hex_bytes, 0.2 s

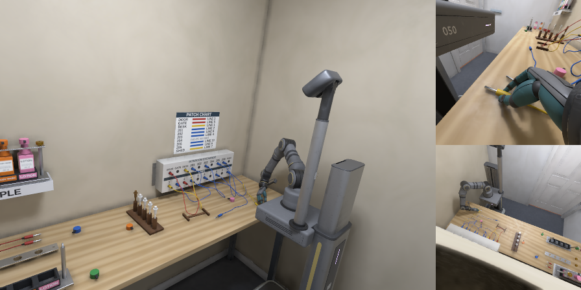R 393 765 1468, 33 81 -49, -82 -1 -57, 1, tips 14 30 105, 13 52 106, 6 37 61. Base. Camera 777, 3 26 96, 99 -11 0

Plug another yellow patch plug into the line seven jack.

800800800800800800FFF80D8357E380E7C77E4800800800800800800
